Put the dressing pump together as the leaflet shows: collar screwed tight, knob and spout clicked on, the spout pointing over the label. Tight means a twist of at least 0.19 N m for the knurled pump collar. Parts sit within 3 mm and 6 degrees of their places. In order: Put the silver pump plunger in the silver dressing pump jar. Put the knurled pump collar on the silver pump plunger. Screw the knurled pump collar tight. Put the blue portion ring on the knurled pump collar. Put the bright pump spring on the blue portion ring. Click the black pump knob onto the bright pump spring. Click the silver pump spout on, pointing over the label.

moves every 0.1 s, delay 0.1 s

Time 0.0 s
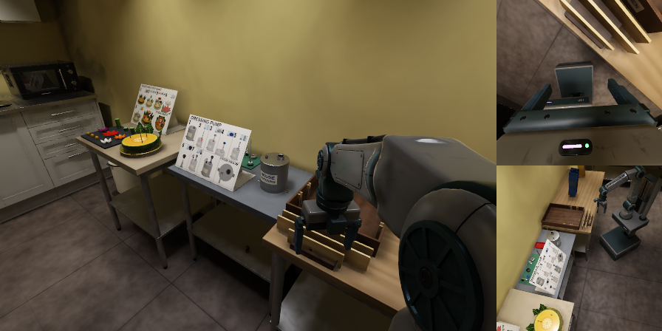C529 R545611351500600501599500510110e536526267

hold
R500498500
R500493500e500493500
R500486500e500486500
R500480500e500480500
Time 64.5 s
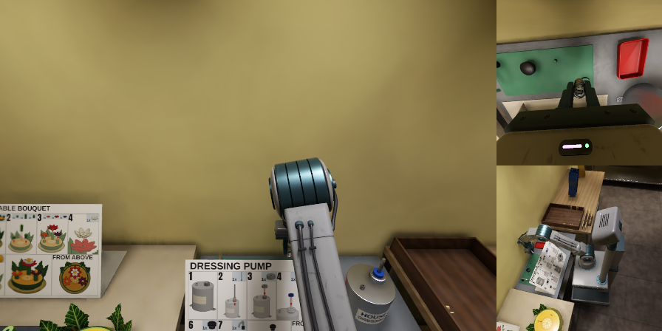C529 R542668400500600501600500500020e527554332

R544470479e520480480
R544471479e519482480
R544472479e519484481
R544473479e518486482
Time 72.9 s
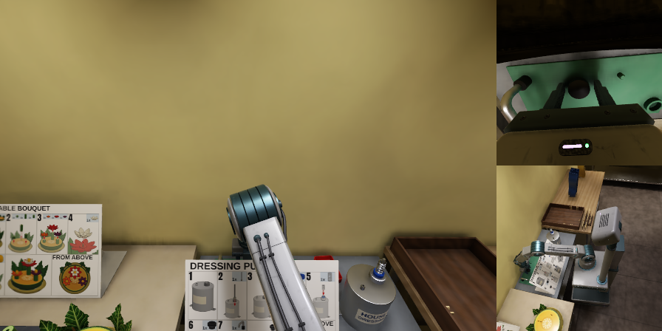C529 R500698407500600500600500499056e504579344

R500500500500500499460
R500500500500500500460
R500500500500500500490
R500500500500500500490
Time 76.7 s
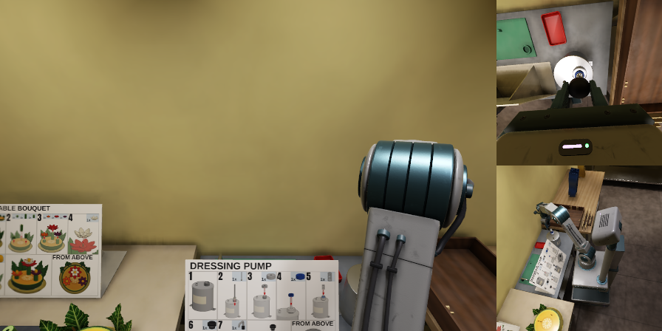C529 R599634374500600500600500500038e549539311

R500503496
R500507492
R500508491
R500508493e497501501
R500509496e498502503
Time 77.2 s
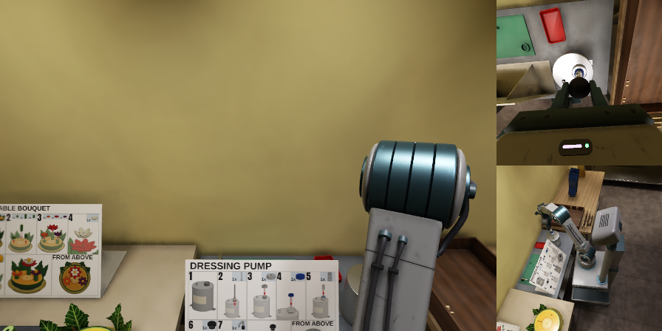C529 R599637371500600500600500500038e550539310

R500509499
R500508500
R500508499
R500508499
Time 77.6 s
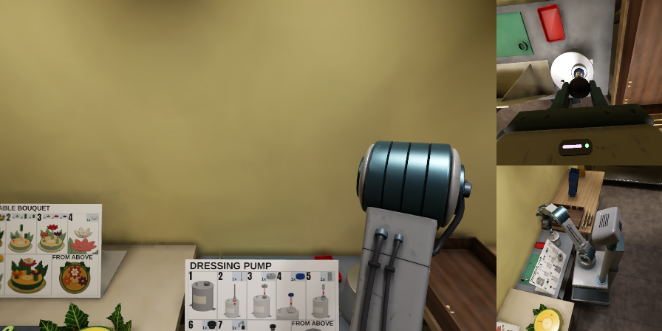C529 R599640370500600500600500500038e549540312

R500507500
hold
hold
hold
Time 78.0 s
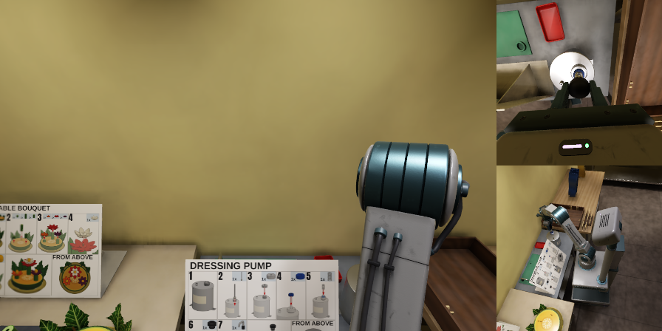C529 R599642370500600500600500500038e550540312

R500505500
R500507500
R500510500
R500512500
R500512500
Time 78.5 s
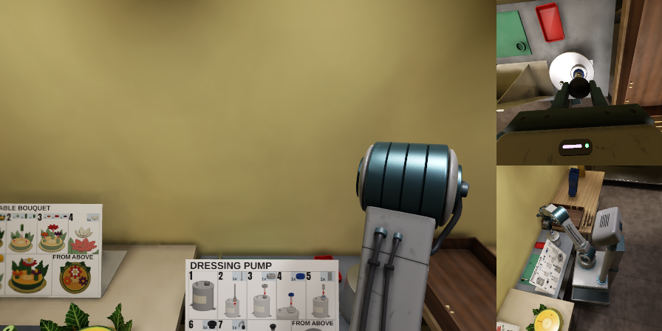C529 R600642370501600501600499500038e550540313

hold
R499513500
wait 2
R500507500
R500502500499500501518
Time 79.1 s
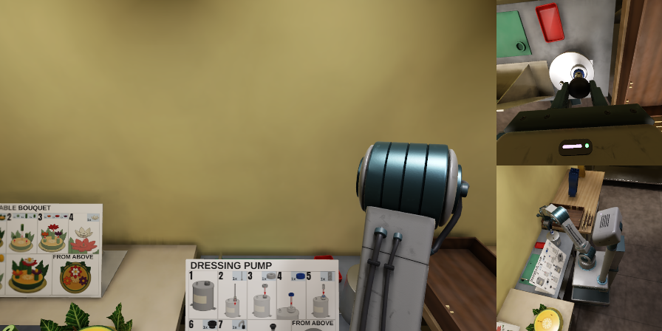C529 R600642371501600501600499500038e550540313

R500501500
R500499500500500500500
hold
R499497501
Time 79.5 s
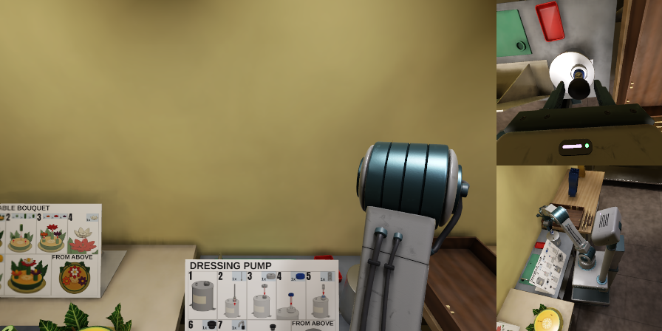C529 R599642370500600500600500500056e550540312

R496483502
R490468504
R476463507
R462469512
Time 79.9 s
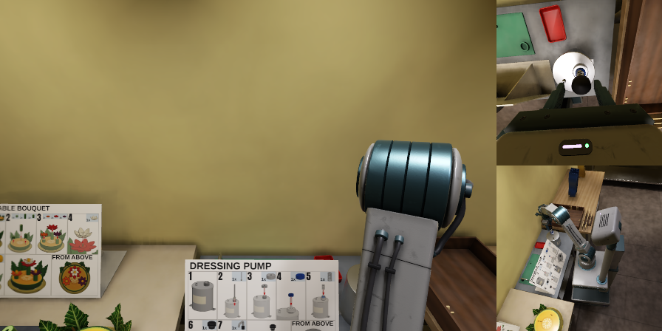C529 R598636371500600500600500500056e548538309

R452480516
R448491517500500500500
R446500517501500500500
R446505517
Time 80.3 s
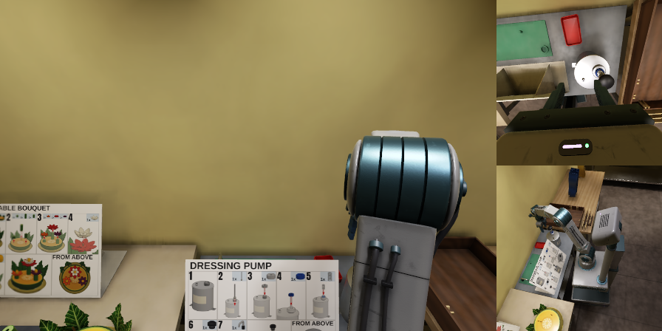C529 R579627377500600500600500500056e541535305

R446509517
R447512517
R447515517501500500500
R448517517
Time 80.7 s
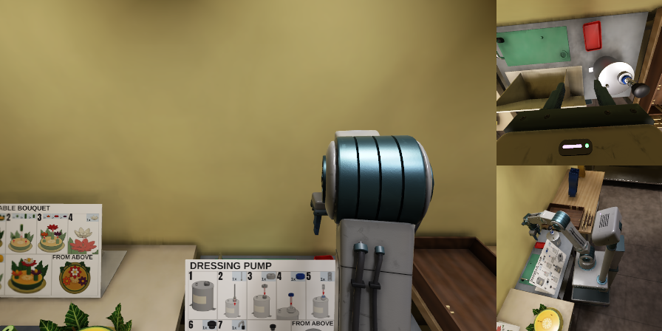C529 R557630384500600501600500500056e534535306

R448519516
R449521517501500500478
R450522516
R450523516
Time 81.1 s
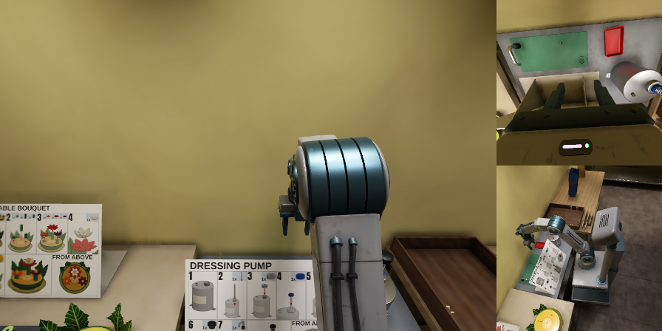C529 R533639392501600502600499500056e524540314

R451525516501500501500e476515518
R452526516502500501500
R452527515
R453528515501500500500
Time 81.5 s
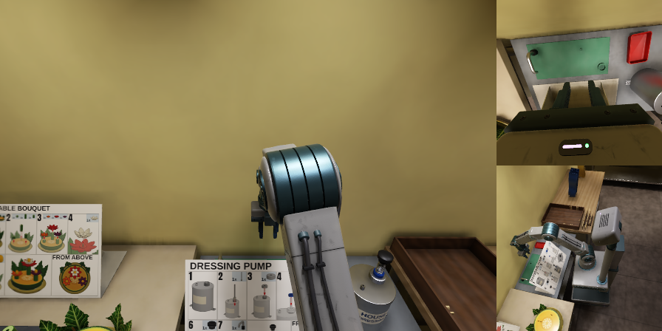C529 R512649398500600503600500500034e515547322

R453529515501500500500
R454530515
R455532514501500500500
R457533514
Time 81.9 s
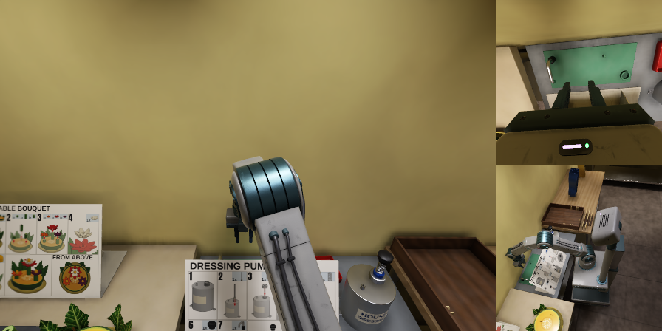C529 R493662404500600504600500499034e504559330

R460532513
R465529511
R474523508
R483516505
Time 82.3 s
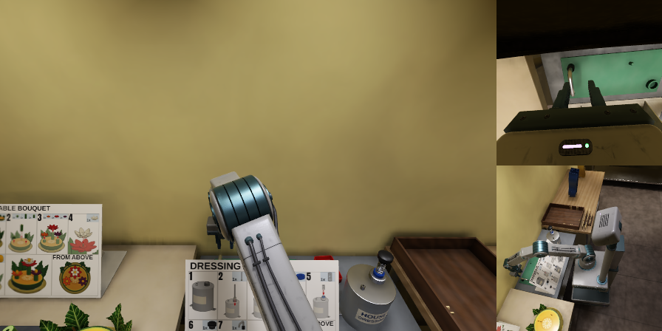C529 R477675409501600504600499499034e496571335

R492508503
R498503501501500500500
hold
hold
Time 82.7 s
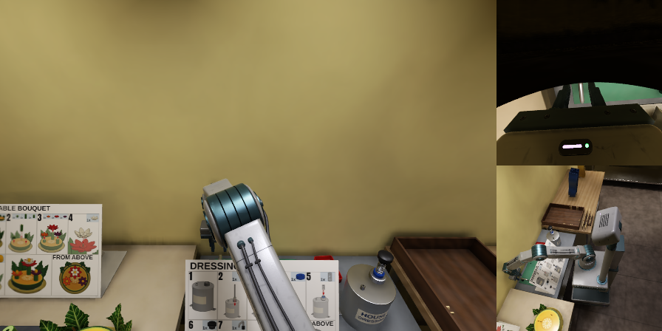C529 R474678410500600504600500499034e494573336

hold
hold
R501509501
R502519501500500501500
R502528501
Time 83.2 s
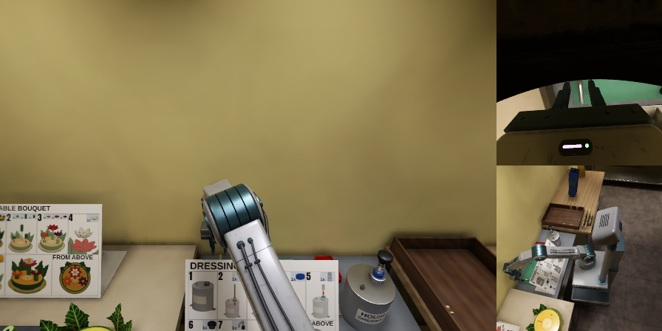C529 R474681411500600505600500499034e494575337

R501528500
R500524500
R499518500
R500509500
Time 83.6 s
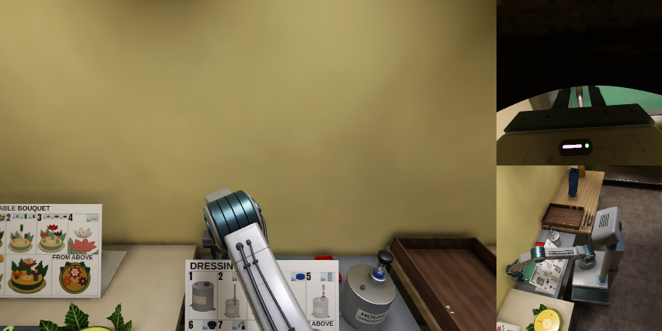C529 R474691411500600505600500499034e494579340

R500503500
hold
R500500500500499500466
hold
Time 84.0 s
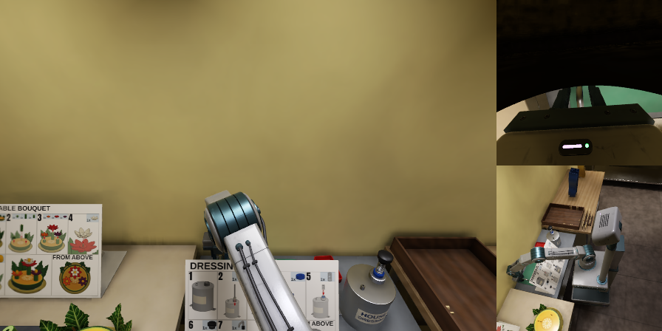C529 R474692411500600505600500500020e494581341

R500499500500500500500
hold
hold
hold
R500489500
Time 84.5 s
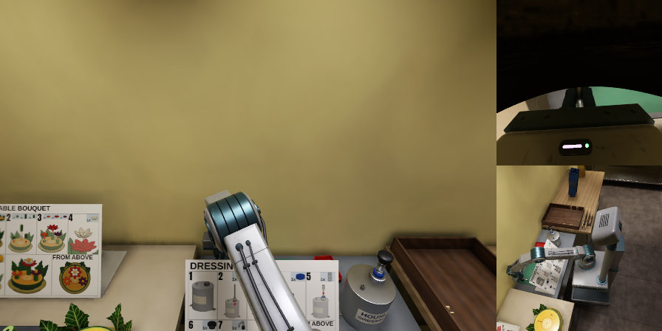C529 R474692411500600505600500500011e494581341

R502477499
R510464498
R520458496
R529455494
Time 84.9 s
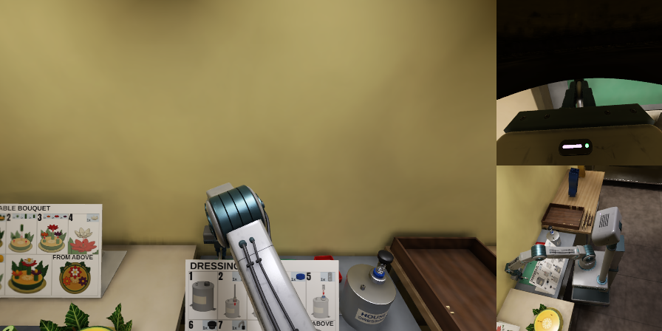C529 R478679410500600505600500500011e497572337

R535456492499500500500
R540458492
R542460491
R543462489e521473482
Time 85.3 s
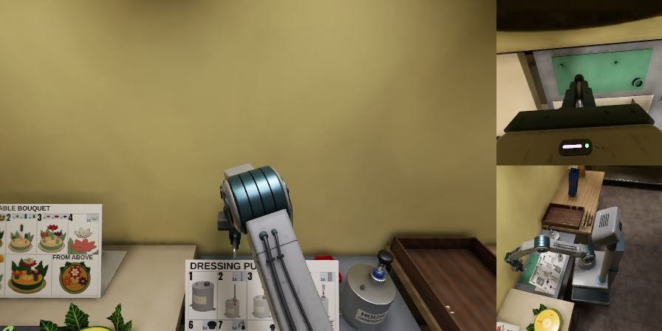C529 R494662407499600505600501500011e507558330

R544464488499500500500
R545466487498500500500
R547467487
R547469485
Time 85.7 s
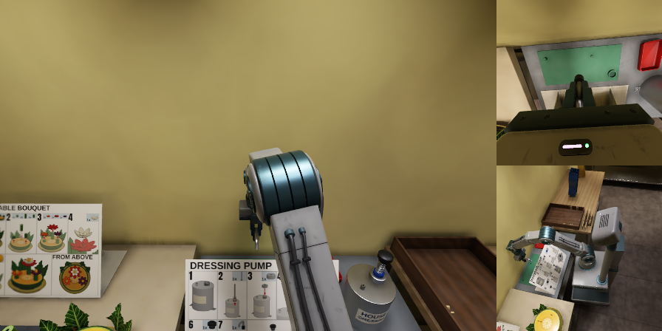C529 R510649402499600504600501500011e514549324

R547471484
R549475483499500500500
R550477481498500500500
R551481480
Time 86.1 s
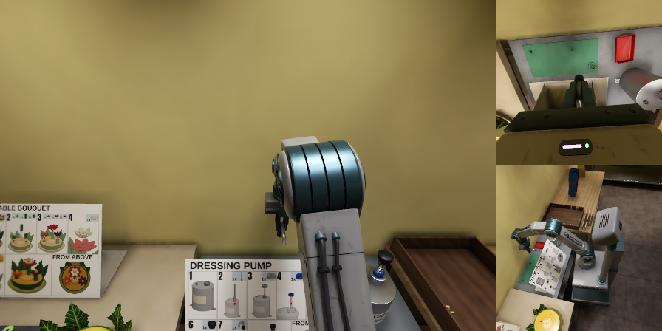C529 R530637395499600503600501500011e524541316

R551484477
R551490475499501500500
R551495474
R550503472499500499500
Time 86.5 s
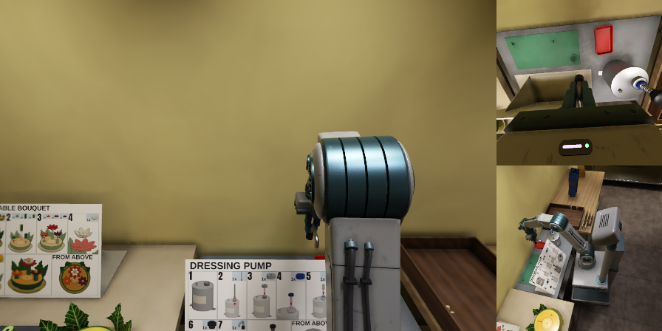C529 R551632386499600502600501499011e532536308

R547509469499500499500
R543518467499500500500
R539525467499500500500
R532530470
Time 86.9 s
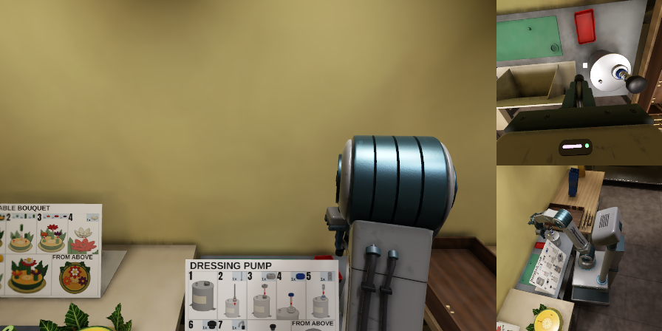C529 R572638371499600501600501500011e540534303

R524530473
R516525480
R510518486
R504509493
